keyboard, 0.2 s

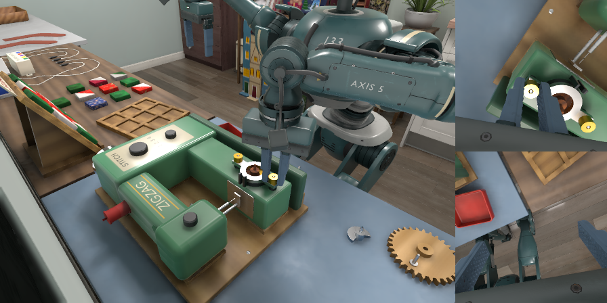R -87 235 855, 0 100 0, -53 0 85, 110. L 80 342 397, 1 100 0, -92 1 40, 17. Base. Camera 471, -1 58 81, 100 1 0

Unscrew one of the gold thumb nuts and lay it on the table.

L> q24 x17
